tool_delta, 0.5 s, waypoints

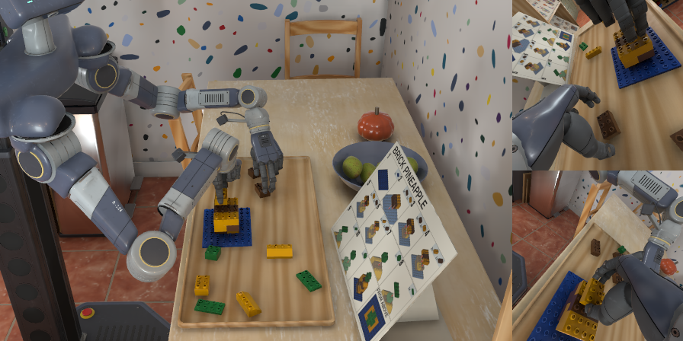R -109 888 1291, 0 100 0, -1 0 100, 42, tips 15 18 124, 23 75 125, 6 75 125, -11 43 56, -22 42 51. L 0 944 1432, 0 100 0, -34 0 94, 78, tips 15 0 124, 24 -93 125, 6 -93 125, -10 -40 66, -22 -40 59. Base. Camera 1734, -1 54 84, 100 2 0

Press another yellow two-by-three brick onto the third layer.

R503502503500501497485t502529492i499485497m500486496r500500500l501500500 L500500500500500500499t500500500i500500500r500500500l500500500 B500500500
